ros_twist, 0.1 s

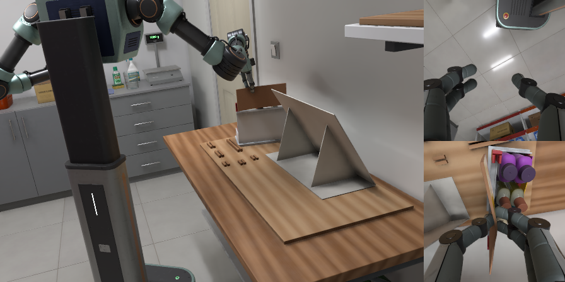R 454 -472 275, 14 -17 -97, 89 46 5, 0, tips 0 -7 145, 12 8 146, -12 8 146. L 233 299 216, 0 0 -100, -100 0 0, 49, tips 0 34 146, 12 -33 147, -12 -33 147. Base. Camera -1241 -839 667, 89 30 -34, 29 -95 -10

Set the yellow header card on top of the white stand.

right_twist: {linear: {x: 0.002, y: 0.000, z: -0.004}, angular: {x: 0.00, y: 0.00, z: 0.00}}
right_gripper: {position: 0.000}
right_thumb: {thumb_x: 0.000, thumb_y: 0.000, thumb_z: 0.000}
right_index: {index_x: 0.000, index_y: 0.000, index_z: 0.000}
right_middle: {middle_x: 0.000, middle_y: 0.000, middle_z: 0.000}
left_twist: {linear: {x: 0.000, y: 0.000, z: 0.000}, angular: {x: 0.00, y: 0.00, z: 0.00}}
left_gripper: {position: 0.050}
left_thumb: {thumb_x: 0.000, thumb_y: 0.000, thumb_z: 0.000}
left_index: {index_x: 0.000, index_y: 0.000, index_z: 0.000}
left_middle: {middle_x: 0.000, middle_y: 0.000, middle_z: 0.000}
cmd_vel: {linear: {x: 0.000, y: 0.000}, angular: {z: 0.00}}
